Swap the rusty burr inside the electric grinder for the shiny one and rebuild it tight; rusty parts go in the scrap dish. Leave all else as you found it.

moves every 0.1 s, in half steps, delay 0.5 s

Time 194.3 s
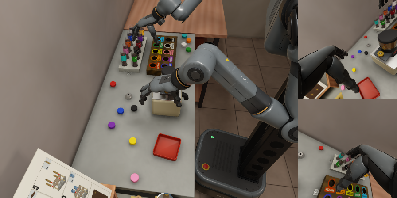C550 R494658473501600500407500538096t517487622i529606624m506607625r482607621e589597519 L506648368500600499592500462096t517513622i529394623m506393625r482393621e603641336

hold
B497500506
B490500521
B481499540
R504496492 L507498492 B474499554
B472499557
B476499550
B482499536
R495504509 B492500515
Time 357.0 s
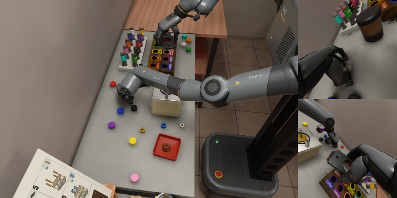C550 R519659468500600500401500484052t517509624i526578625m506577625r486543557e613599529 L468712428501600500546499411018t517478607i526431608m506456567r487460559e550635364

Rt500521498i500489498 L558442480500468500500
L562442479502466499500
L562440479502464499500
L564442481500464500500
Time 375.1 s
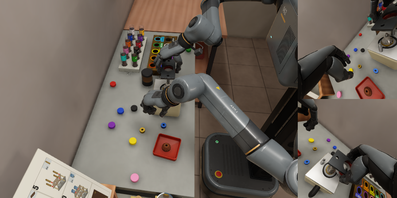C550 R516660417500600500401500511052t516509623i526578624m506577625r486543557e576616502 L500663366500600501586500450026t517475624i525432624m506432625r487460567e584632292

hold
R499510496 L500500497
R499526496500502500500
R499540498
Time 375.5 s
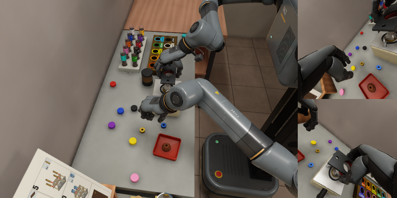C550 R516660413500600501401500514052t516509623i526578624m506577625r486543557e572617496 L499663362500600500586500449026t517475624i525432624m506432625r487460567e586630290

R500544500
R501536502
R501522502
R501516502
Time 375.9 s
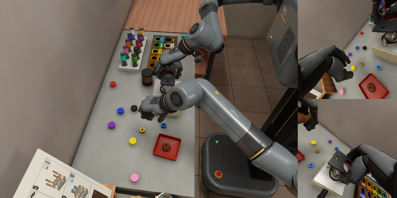C550 R516662412500600500401500514052t516509623i526578624m506577625r486543557e572618495 L499663362500600500586500449026t517475624i525432624m506432625r487460567e586630290

R502512499
R502506499
hold
R500498500
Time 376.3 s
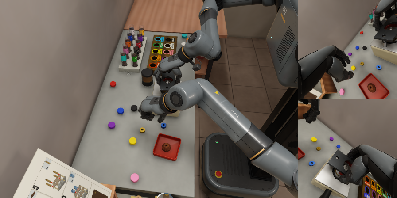C550 R516670412500600500401500515052t516509623i526578624m506577625r486543557e573622495 L499663362500600500586500449026t517475624i525432624m506432625r487460567e586630290

hold
R501498502 L501498502500502500500
R501504502
R500508500
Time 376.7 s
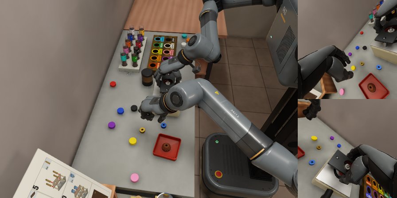C550 R516673412500600500401500515052t516509623i526578624m506577625r486543557e573623494 L499663362500600500586500449026t517475624i525432624m506432625r487460567e586630290

R500510500
R500510500e500500500
R501506502e498496501
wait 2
R500498497
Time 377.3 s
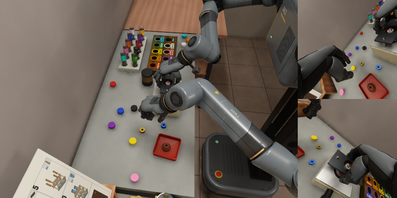C550 R516674412500600500401500515052t516509623i526578624m506577625r486543557e574624494 L499663362500600500586500448026t517475624i525432624m506432625r487460567e586630290

Rt503521498i500490499m499489497
R500500500t502516499i500492499m499492498
Rt501505500i500497500m500497500
Rt499500500i500501500m500501500
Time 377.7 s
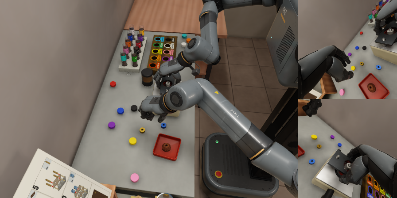C550 R516675412500600500401500515052t516509623i526578624m506577624r486543557e574624494 L499663362500600500586500448026t517475624i525432624m506432625r487460567e586630290

Rt499499500
Rt500499500i500502500m500502500
Rt500498500i500502500m500502500
Rt500495500i501507500m500508500r500499501
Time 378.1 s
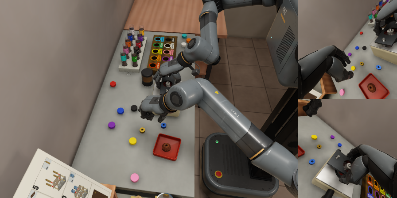C550 R516675412500600500401499515052t517509623i526578625m506577624r486543557e574624494 L499663362500600500586500448026t517475624i525432624m506432625r487460567e586630290

Rt500492500i501511500m500512500r500499505
Rt500495500i501509500m500510500r500499505
Rt501499500r500499505
R501496502r500499505
R501482502r500499505
R501464502t500501500
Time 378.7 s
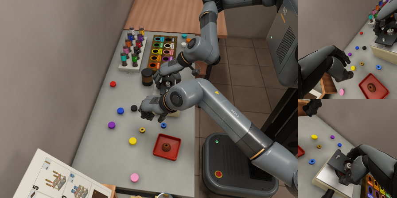C550 R516676412500600500401500515063t516504624i527584625m506584625r487542557e574624494 L499663362500600500586500448026t517475624i525432624m506432625r487460567e586630290

R502448509
R507442522 L502500503t500503500i500497500m500497500
R515460555e524474547 L509498515
R522484584500502500500e546480568 L520496532500498500500
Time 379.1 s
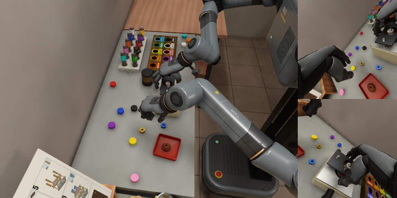C550 R516675412500600500401500515073t517501624i528591625m506591625r487541564e574624494 L499663362500600500586500448026t517475624i525432624m506432625r487460567e586630290

R527498603e566482581 L536494556500496500500
R528502610500502500500e577478582 L549494576498496501500
R528500610e585472576 L555492587498496501500
R528500607502502499500e588466568 L556492588500496500500
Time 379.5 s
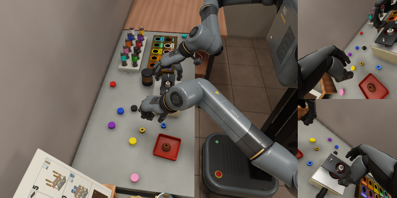C550 R517664416499600500401499515072t517502623i528591625m506591625r487540567e574620497 L499663362500600500586500448028t517476624i526431624m506431625r487460567e586630290

R528500607e592454560 L559492589502494499500
R527500603 L559494589500494500500
R527500606500502500500 L560496590500496500500
R526500609 L560502593500496500500
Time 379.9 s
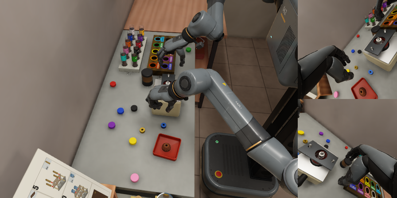C550 R523664438499600500401499516072t517502623i528591625m506591625r487540567e587615514 L508662375500600500587500451032t517478624i526429624m506429625r487460567e584633293

R526500604 L559512591500496500500
R523498594500502500500 L558520587500496500500
R519498574 L556530585502496499500
R514500550 L554540582500496500500e485526572
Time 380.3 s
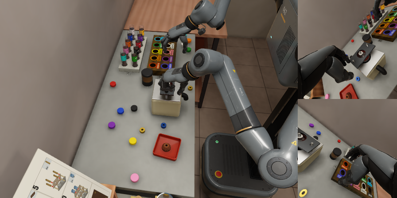C550 R529663461500600500401499517072t517502623i528591625m506591625r487540567e608606527 L520661395500600500589500454032t517478624i526429624m506429625r487460567e576640302

R507500525 L549556576500496500500e492524565
R501500507 L543568568e505526555
L533582553502498499500e517526538
L528594539502498499500e523524523
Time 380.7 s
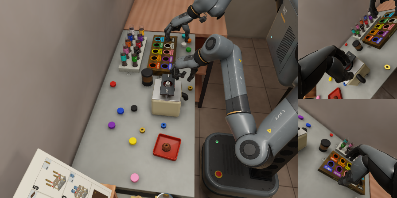C550 R534663483499600500402499519072t517502623i528591625m506591625r487540567e628593531 L533664414500600500590500457032t517478624i526429624m506429625r487460567e569648318

L521596530e522522516
L517588525e520518512
R501500502 L512570519500498500500e516512511
L510548513
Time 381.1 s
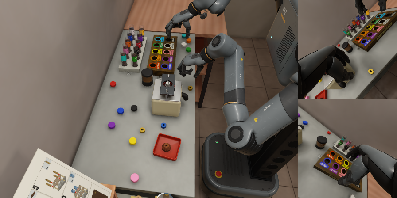C550 R535663487499600500402499519072t517502623i528591625m506591625r487540567e633588531 L543677430500600500592500460032t517478624i526429624m506429625r487460567e567654332

L505524506
hold
hold
hold
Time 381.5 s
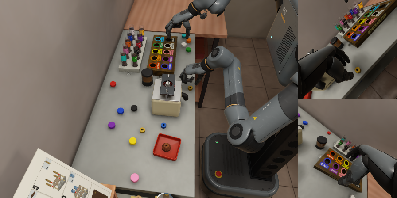C550 R535663487499600500402499519072t517502623i528591625m506591625r487540567e633588531 L548697437501600499592499461032t517478624i526429624m506429625r487460567e572658337

hold
L499512506
L499526508
L499528506
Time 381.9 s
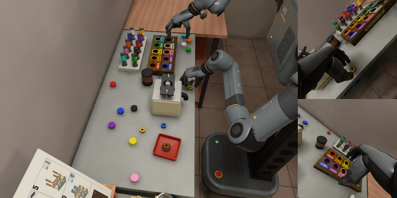C550 R535663487499600500402499519072t517502623i528591625m506591625r487540567e633588531 L548701438500600500592499462032t517478624i526429624m506429625r487460567e573659338

L501524502
L502514499
R499500498
L499500498
Lt500496500i500501500m500503500
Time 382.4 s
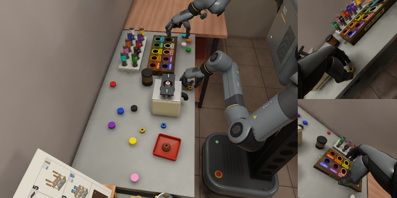C550 R535663487499600500402499519072t517502623i528591625m506591625r487540567e633588531 L548704439501600500592499462032t517478624i526429624m506429625r487460567e574660339

L500500500t500494500i500504500m500505500
Lt500494500m500505500
Lt500495500i500504500m500505500
Lt500496500i500504500m500505500
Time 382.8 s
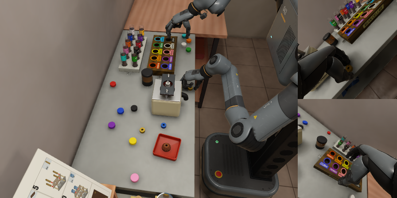C550 R535663487499600500402499519072t517502623i528591625m506591625r487540567e633588531 L548707439501600500592499462032t517478624i526429624m506429625r487460567e575660339

Lt500496500m500505500
Lt500501500i500504501m500500499
Lt500495499i500501500m500502499
Lt501487496i500504498m500506497r500500498
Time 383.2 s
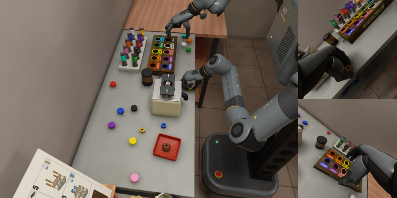C550 R535663487499600500402499519072t517502623i528591625m506591625r487540567e633588531 L548708439501600500592499462024t517473624i525432624m506433625r487460567e575660339

Lt502480494i500506498m500509497r500500497
Lt502485495i500505498m500507497
Lt502486496i500506498m500508497r500500497
Lr500500497
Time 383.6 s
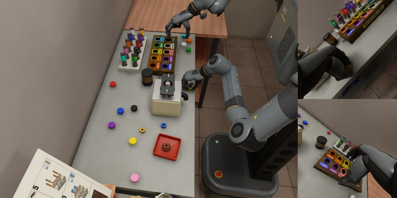C550 R535663487499600500402499519072t517502623i528591625m506591625r487540567e633588531 L548707439501600500592499462019t517472624i525435625m506436625r487460567e575660339

hold
Lr500500497
L500498500
L500484500
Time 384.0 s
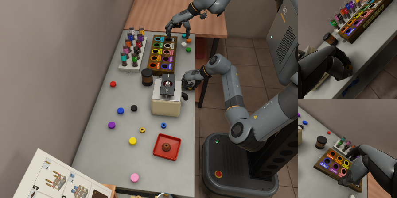C550 R535663487499600500402499519072t517502623i528591625m506591625r487540567e633588531 L548708439501600500592499462016t517469623i525435624m506436624r487460564e575660339

L498466501r500499497
L492450496500496500500
L484436492500490500500e484490502
L473422485500484500500e481488508
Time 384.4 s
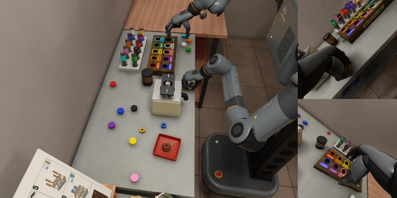C550 R535663487499600500402499519072t517502623i528591625m506591625r487540567e633588531 L548708439501600500592499462016t517469623i525435624m506436624r487460561e575660339

L466414483500480500500i499507498r500499499e481490512
L462410481500478500500t502484495i499508498m500509497e481490518
L461408480500478500500t502482494i499509498m500510496r500499499e477488523
L457408478498476501500t502481494m500511496e477486528
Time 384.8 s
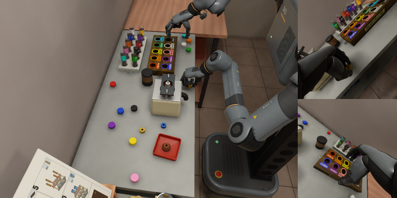C550 R535663487499600500402499519072t517502623i528591625m506591625r487540567e633588531 L548701439501600500593499463016t517469623i525435624m506436624r487459558e574660339

L454416477497474500500e476484531
L448434475500470500500i499509497e479484529
L443456473500466500500e483486521
L441478470498466501500
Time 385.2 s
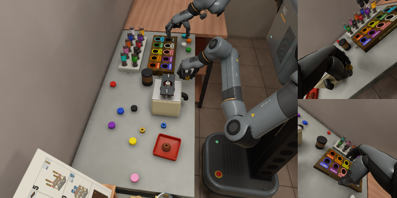C550 R535664487499600500402499519072t517502623i528591625m506591625r487540567e633588531 L541683435501600501597500476016t517469623i525435624m506437624r487458557e570657341

L445492472498468501500
L454500477500472500500
L466502483500480500500
L483502491
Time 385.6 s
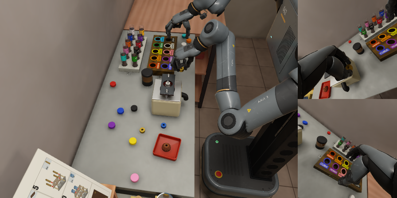C550 R535663487499600500402499519072t517502623i528591625m506591625r487540567e633588531 L531666430501600501600499495016t517469623i525436624m506437625r486457556e565654347

R502498499 L496500498500496503500
hold
Le484484489
L500500500500502500500
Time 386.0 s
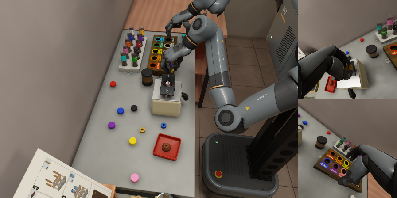C550 R535663487499600500402499519072t517502623i528591625m506591625r487540567e633588531 L519663424501600500598499519016t517469623i525436624m506437625r486457556e563653350

R500500500
L500500500
R500500500 Le514516512
L502506503e505506504
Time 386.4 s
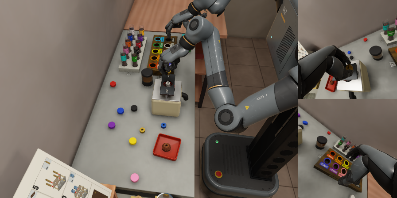C550 R535663487499600500402499519072t517502623i528591625m506591625r487540567e633588531 L517663423500600500597500524016t517469623i525436624m506437625r486457556e563652350

L505514504e500500497
R500500500 L501514502e506504498
L503514500
L502512499
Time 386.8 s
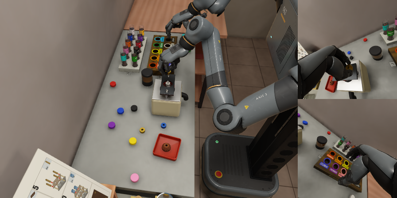C550 R535663487499600500402499519072t517502623i528591625m506591625r487540567e633588531 L517663423500600500597500523016t517469623i525436624m506437625r486457556e561650348

L500512500
L498508501
hold
hold
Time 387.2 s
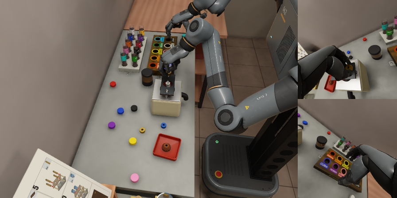C550 R535663487499600500402499519072t517502623i528591625m506591625r487540567e633588531 L517665424500600500597500523016t517469623i525436624m506437625r486457556e563652349

L498502501500514500500
L498502501500528500500
L497504500502544499500t503481494i499507498m500509496
L497504500500558497500
